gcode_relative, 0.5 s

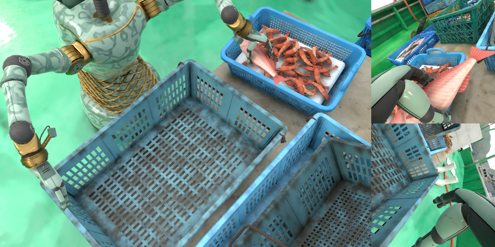R 420 -492 541, 0 -32 -95, 100 0 0, 81, tips 13 -10 103, 18 89 104, 3 90 105. L 519 292 523, 30 -15 -94, -50 -87 -2, 55, tips 13 -6 105, 17 -76 105, 4 -71 105. Camera 897 -436 1409, -37 35 -86, 72 70 -3

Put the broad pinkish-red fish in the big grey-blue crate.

T1 G91 G1 X0.0 Y-0.3 Z-0.3
T2 G91 G1 X-1.8 Y-114.9 Z-0.3 A0.6 B1.0 C-15.1 S39.9
